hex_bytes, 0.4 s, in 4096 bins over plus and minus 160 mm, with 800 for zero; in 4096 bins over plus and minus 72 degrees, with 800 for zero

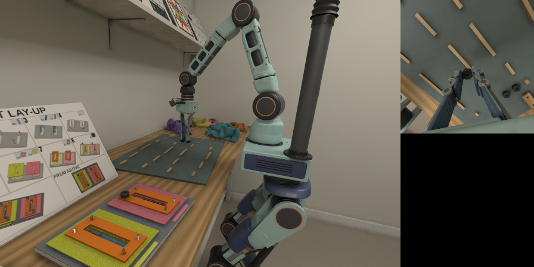R -59 264 986, 0 100 0, -77 0 64, 23. Base. Camera 359, 2 24 97, 100 -6 0

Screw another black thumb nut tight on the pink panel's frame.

9C76857FB7F9803629E01800800800
